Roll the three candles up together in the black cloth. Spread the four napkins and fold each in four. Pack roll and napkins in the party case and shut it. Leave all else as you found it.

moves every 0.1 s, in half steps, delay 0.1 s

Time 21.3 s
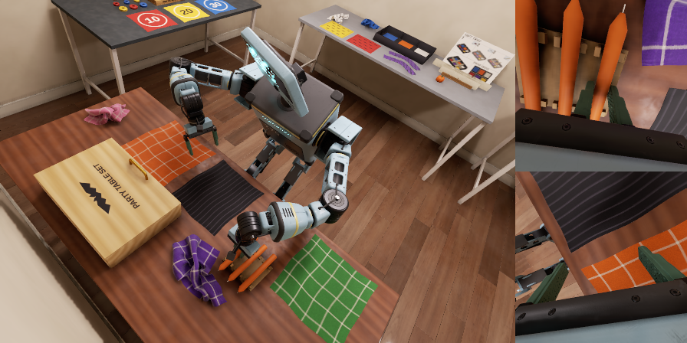C550 R488727465528593475417511446110e447690551 L533747358500600500428500570022e606692384

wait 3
L500500500500500500494
hold
hold
L500492500
L500484500
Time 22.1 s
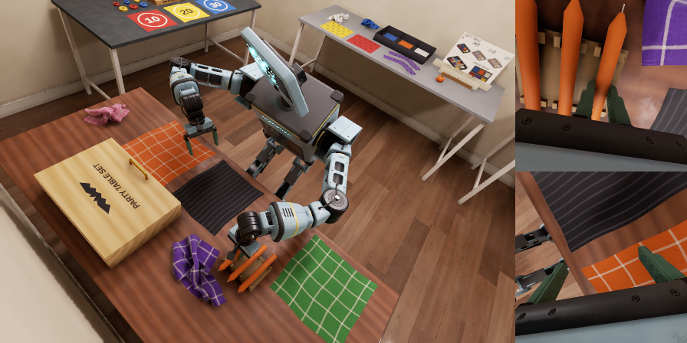C550 R488727465528593475417511446110e447690551 L533747358500600500428500570020e606692384

L500472500
L500462500e497478501
L498456506500504500500e499472502
L495458514500508500500
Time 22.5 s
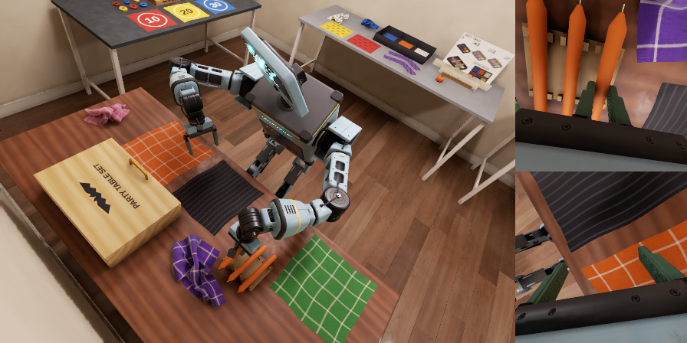C550 R488727465528593476417511446110e447690551 L533740358500600500429500571020e606688384

L491466523500516500500
L488478535500522500500
L486490546500528500500
L484498552500534500500
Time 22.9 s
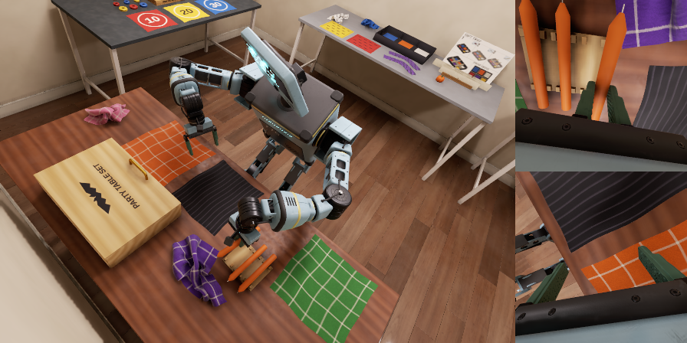C550 R488727465528593475417511446110e447690551 L531734364500600500439500579020e605685384

L482502555500536500500
L482502555500536500500
L482502555500536500500e488494504
L482502555501536498500
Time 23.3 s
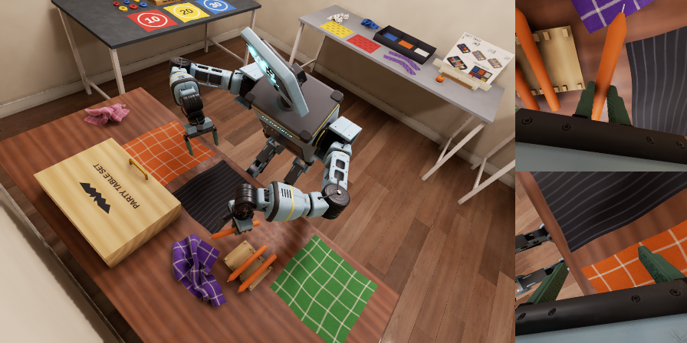C550 R488727465528593475417511446110e447690551 L527735376500600500462500592020e604686385

L482502555500536500500
L482504555500536500500
L480502554500536500500
L480500554500536500500
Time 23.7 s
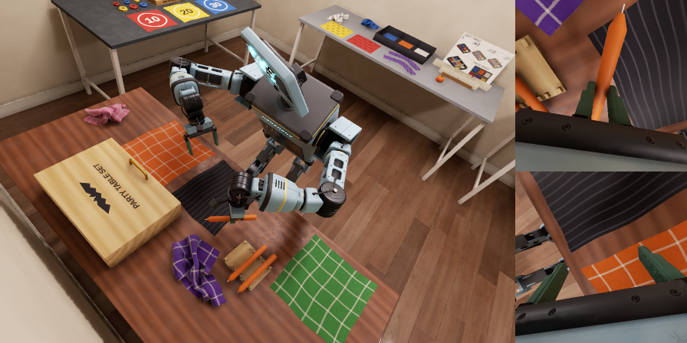C550 R488727465528593475417511446110e447690551 L522735389500600500492500600020e599686386

L482502555500536500500
L482502555500536500500
L482502555500536500500e476496510
L482502555500536500500e475492512
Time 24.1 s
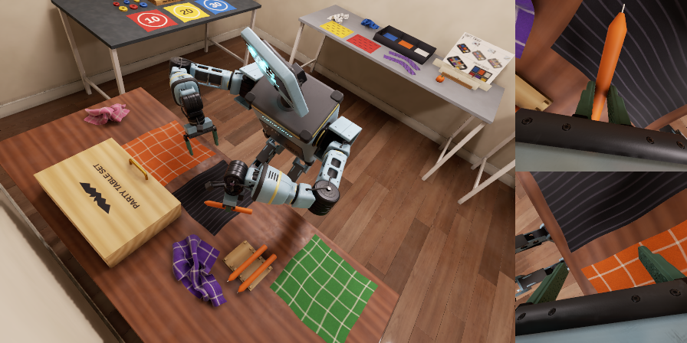C550 R488727465528593475417511446110e447690551 L518736401500600500519500598020e594686388

L482502555500536500500
L483502554500536500500
L482504555500536500500
L483504554500536500500
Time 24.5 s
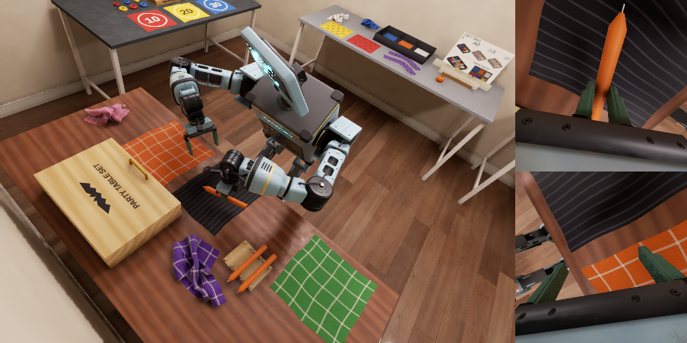C550 R488727465528593475417511446110e447690551 L514736413500600500545500589020e588686391

L484508549500532500500
L486512541500526500500
L490522529500520500500
L495528518500512500500
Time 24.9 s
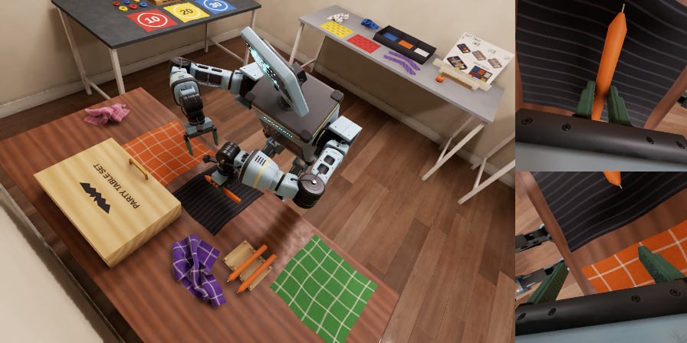C550 R488727465528593475417511446110e447690551 L511739422500600500563500578020e583688394

L497532508500506500500
L499532502
L500524500
L500514500e504500498
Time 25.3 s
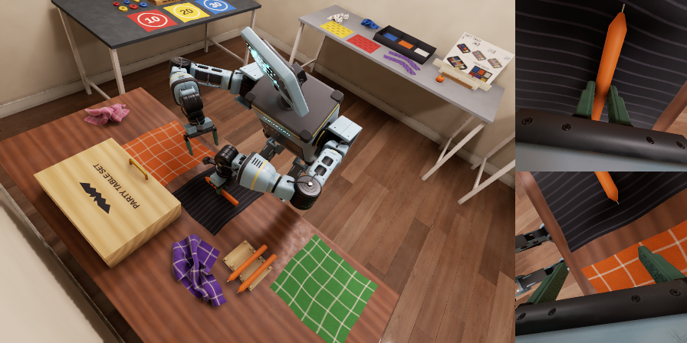C550 R488727465528593475417511446110e447690551 L511746423500600500565500576020e582691394

L500506500
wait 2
L500500500
L500502500
L500506500
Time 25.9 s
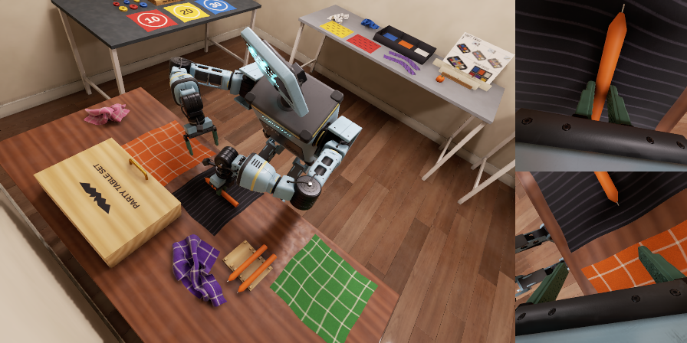C550 R488727465528593475417511446110e447690551 L511747423500600500565500576020e582691394

L500506500
L500506500
L500504500
L502504501
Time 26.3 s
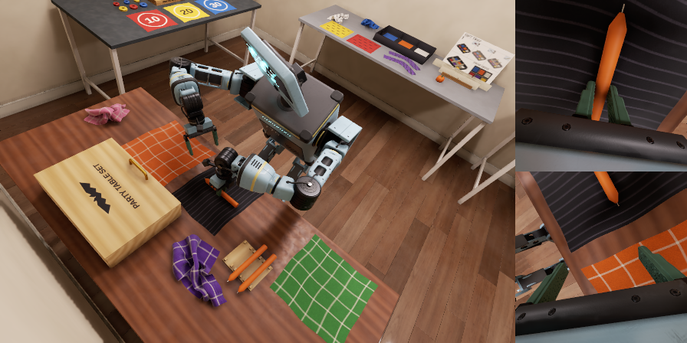C550 R488727465528593475417511446110e447690551 L511748423500600500565500576020e582691394

L502506501
L500506500
L500504500
L500504500
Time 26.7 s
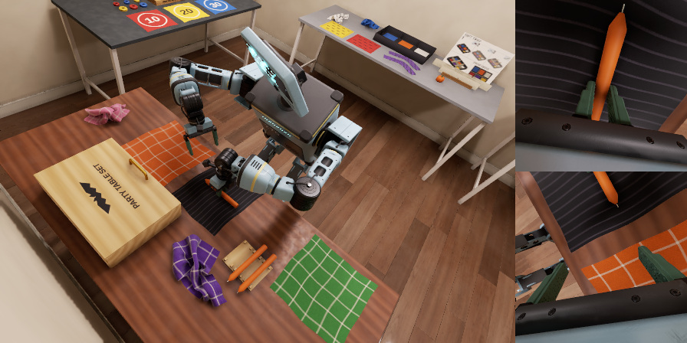C550 R488727465528593475417511446110e447690551 L511749423500600500565500576020e582692394

L500506500
L500500500
hold
hold
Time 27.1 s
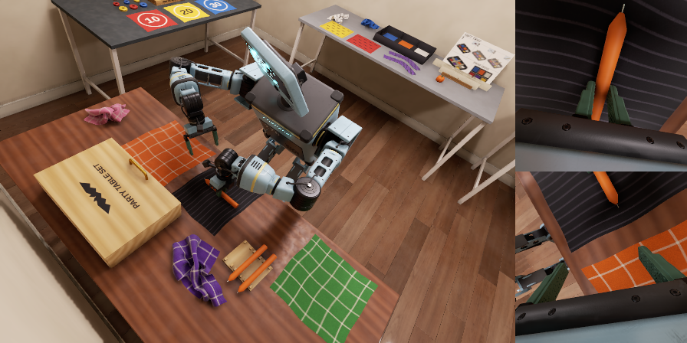C550 R488727465528593475417511446110e447690551 L511749423500600500565500576020e582692394

hold
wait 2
L500500500500500500518
hold
hold
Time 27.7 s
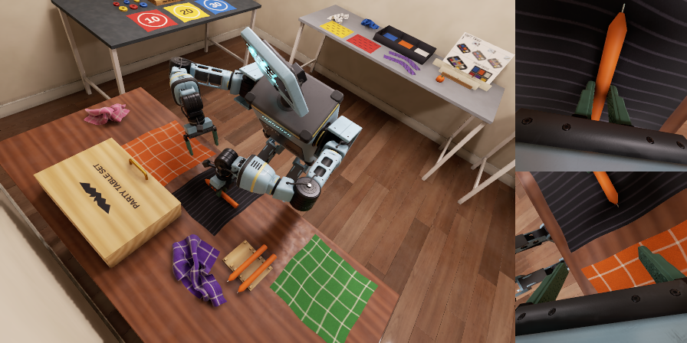C550 R488727465528593475417511446110e447690551 L511749423500600500565500576028e582692394

hold
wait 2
L500494500
L500486500
L500474500
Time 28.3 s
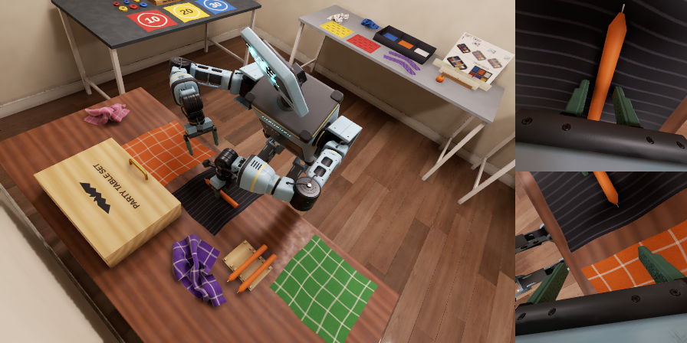C550 R488727465528593475417511446110e447690551 L511748423500600500565500576038e582692394

L500464500
L503458492500496500500
L506460485500490500500
L512470472500484500500
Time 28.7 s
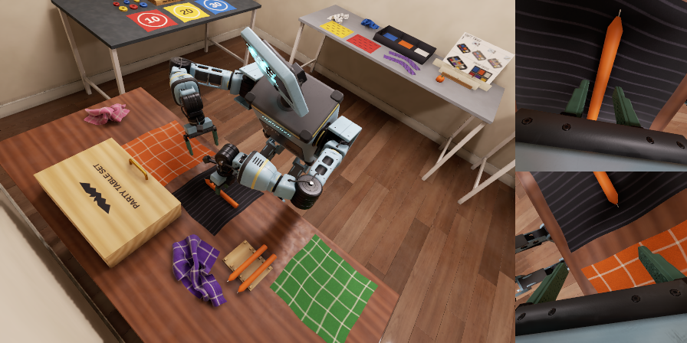C550 R488727465528593475417511446110e447690551 L511740422500600500563500578038e583688394

L518480459500476500500
L521488447500470500500
L523496441500466500500e537492481
L524500439500466500500
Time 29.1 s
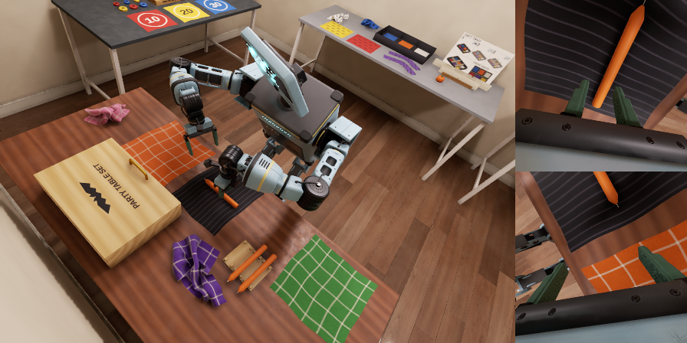C550 R488727465528593475417511446110e447690551 L515736413500600500547500588038e590686390

L525500438500464500500
L525500438500464500500
L525500438500464500500
L525500438500464500500
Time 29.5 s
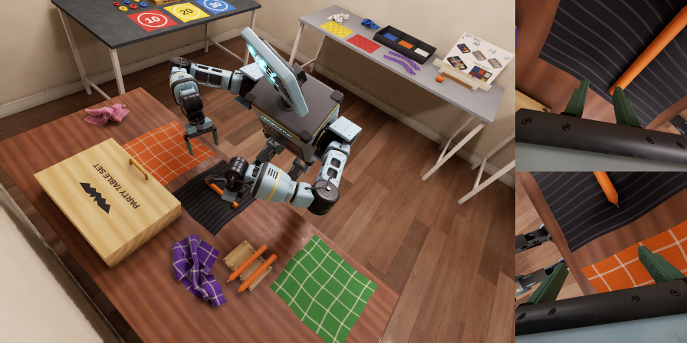C550 R488727465528593475417511446110e447690551 L520736401500600500525500597038e596686387

L525500438500464500500
L525498438500464500500e530492491
L526498440500464500500
L525498438500464500500
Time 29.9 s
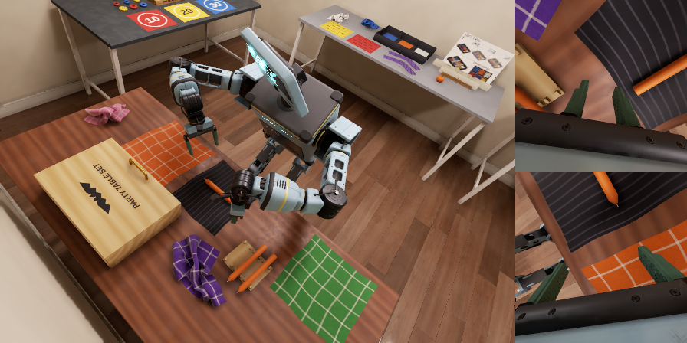C550 R488727465528593475417511446110e447690551 L526736388500600500498500600038e603686385

L524500439500464500500
L525500438500464500500
L525500438500464500500
L525500438500464500500
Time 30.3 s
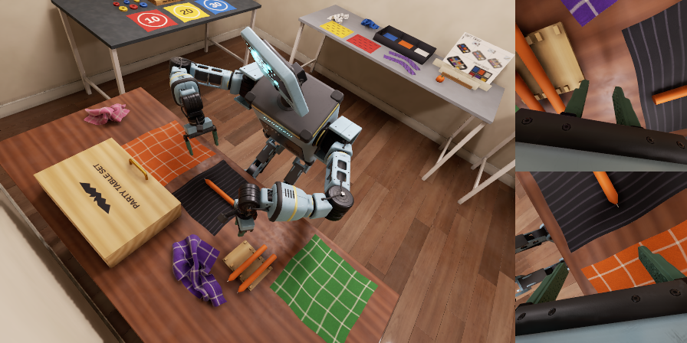C550 R488727465528593475417511446110e447690551 L532736373500600500468500595038e609687383

L524498439500466500500
L524498439500466500500
L525500438500464500500e510492500
L524506444500468500500e506496499
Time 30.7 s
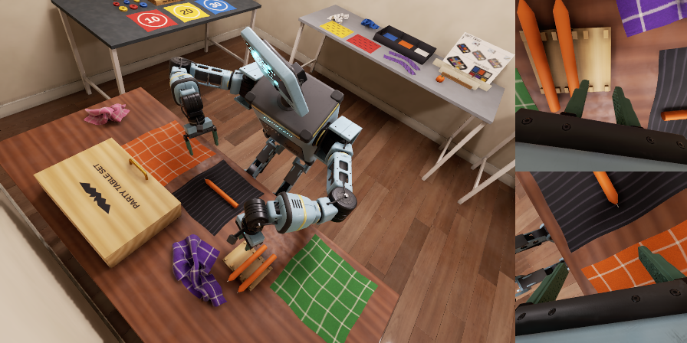C550 R488727465528593475417511446110e447690551 L538736359500600500444500583038e611686383

L520508453500474500500
L514514466500480500500
L509514477498486499500
L504516491
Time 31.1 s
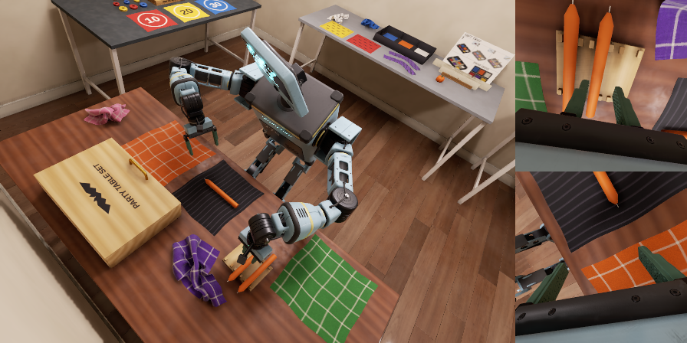C550 R488727465528593475417511446110e447690551 L542738350500600501430500571038e611688383

L501512498
L500508500
hold
hold
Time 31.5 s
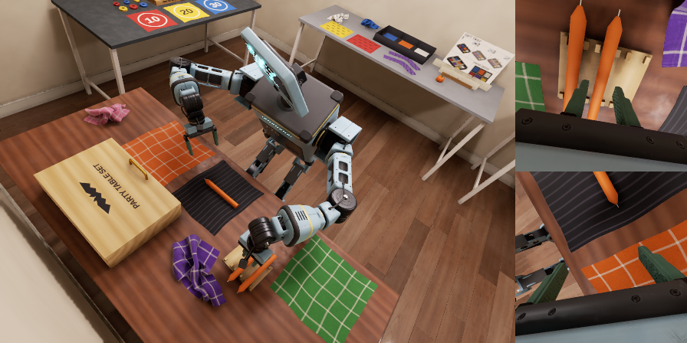C550 R488727465528593475417511446110e447690551 L542740349500600500429500570038e611688383

hold
L500504500
L500512500
L500524500502498501500
L500530500
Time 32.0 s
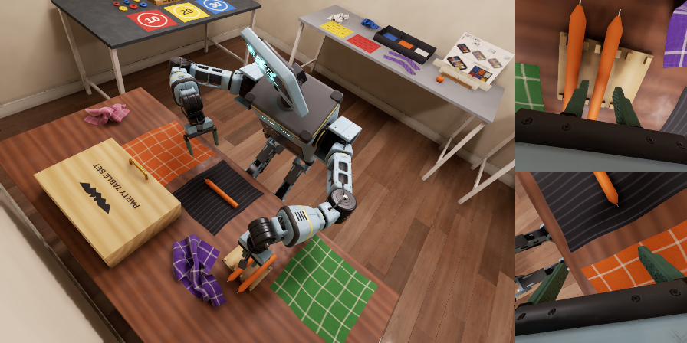C550 R488727465528593475417511446110e447690551 L542742349500600500429500570038e611690383

L500526500
L500518500499500502500
hold
hold
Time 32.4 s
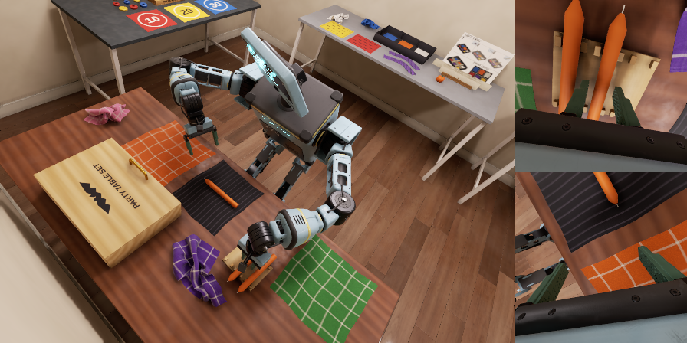C550 R488727465528593475417511446110e447690551 L542747349499600500428499570038e612692383

hold
L500500500500500500494
hold
L500500500500500500494
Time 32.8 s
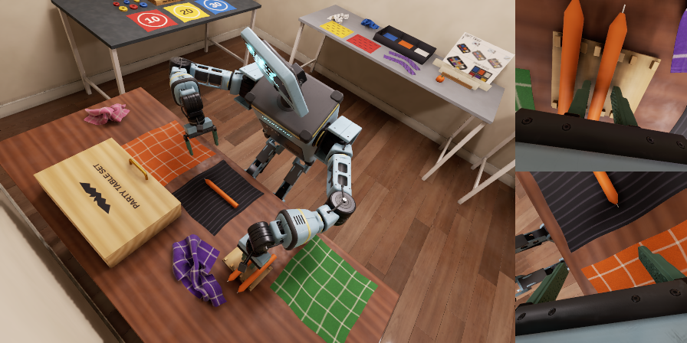C550 R488727465528593475417511446110e447690551 L542747349499600500428499570032e612692383

hold
L500500500500500500494
hold
L500500500500500500494
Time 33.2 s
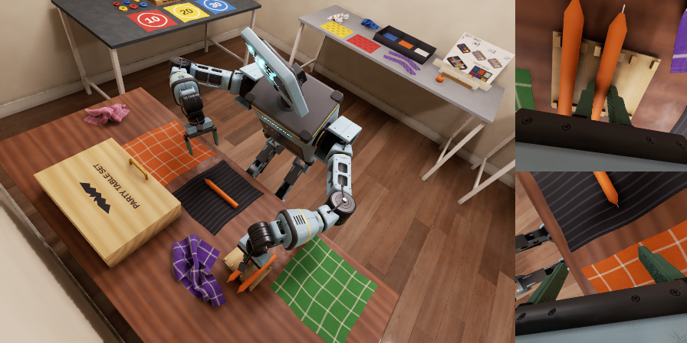C550 R488727465528593475417511446110e447690551 L542747349499600500428499570020e612692383

hold
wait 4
L500494500
L500486500
L500474500
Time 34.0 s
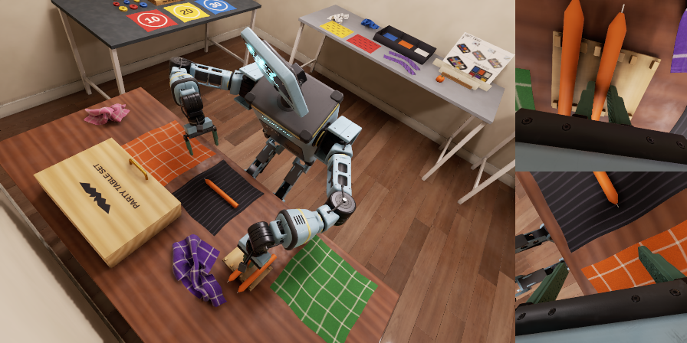C550 R488727465528593475417511446110e447690551 L542747349499600500428499570020e612692383

L500464500
L498458506500504500500
L495458514500508500500e499474502
L492466526501514498500
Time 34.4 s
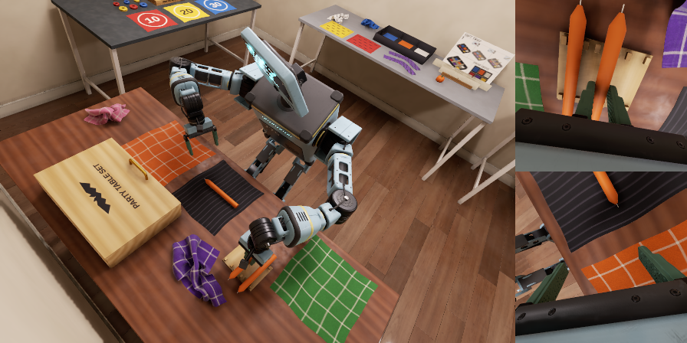C550 R488727465528593475417511446110e447690551 L542740350499600500429499570020e612689383

L487476540501520498500
L484490552500528500500
L480496561500534500500
L481500564500534500500
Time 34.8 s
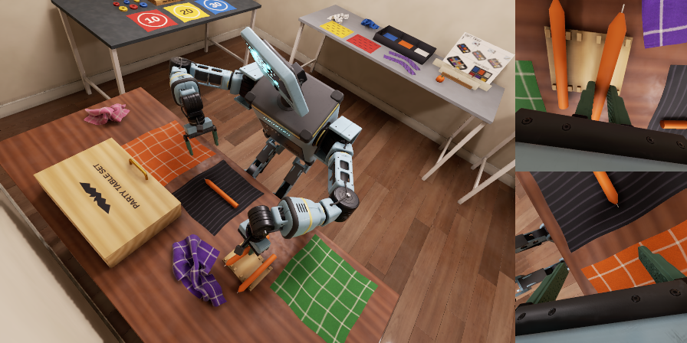C550 R488727465528593475417511446110e447690551 L539734359499600500443500582020e612686383

L480502566500534500500
L481502567500536500500e492494502
L480502569501536498500
L478500568500534500500
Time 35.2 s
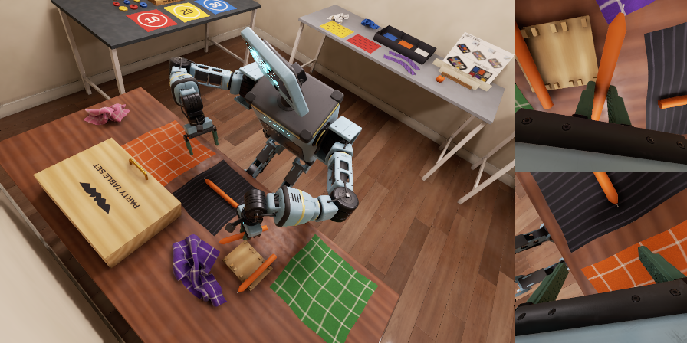C550 R488727465528593475417511446110e447690551 L534735374500600500467500594020e610685383

L480502566500534500500
L481502564500536500500
L480502566500536500500
L480502566500534500500
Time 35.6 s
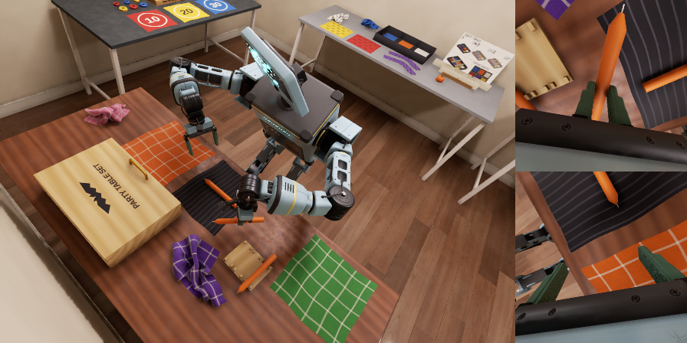C550 R488727465528593475417511446110e447690551 L530735386500600500490500599020e607686384

L481502567501534498500e473496508
L481500567501534498500e472492510
L480500566500536500500
L480500566502536501500
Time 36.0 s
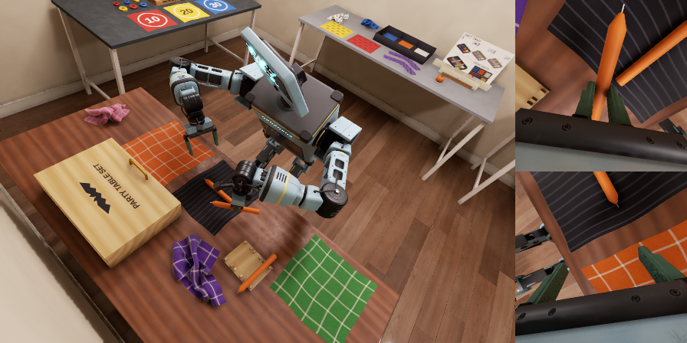C550 R488727465528593475417511446110e447690551 L525735403500600500519500598020e599685386

L480502566502534501500
L480502566500534500500
L480502566500536500500
L481504564500534500500
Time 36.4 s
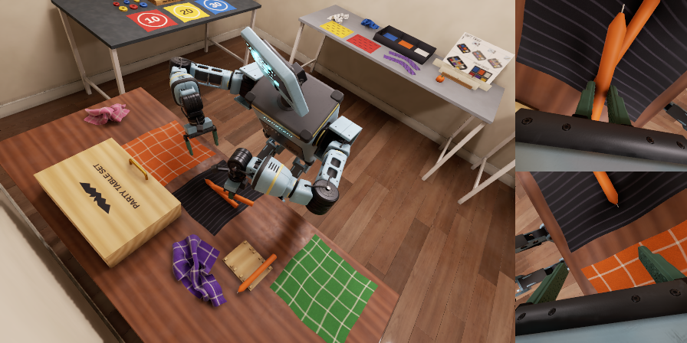C550 R488727465528593476417511446110e447690551 L521736417500600500544500590020e591686390

L482506558500530500500e466494518
L486512546500524500500e470502516
L490518532500518500500e478510511
L495530518500510500500e489514505
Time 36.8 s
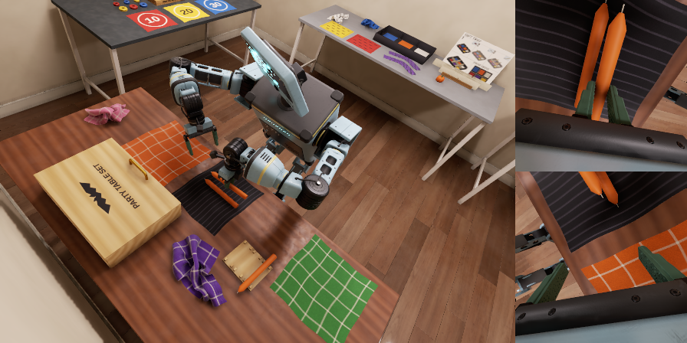C550 R488727465528593475417511446110e447690551 L517738428501600500562500579020e585687393

L497534508500504500500
L499532504
L500528500
L500520500
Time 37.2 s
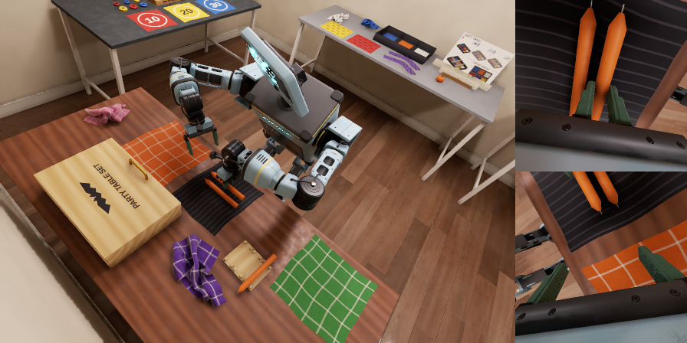C550 R488727465528593475417511446110e447690551 L517744430501600500565499576020e584690393

L500512500
L500506500
hold
hold
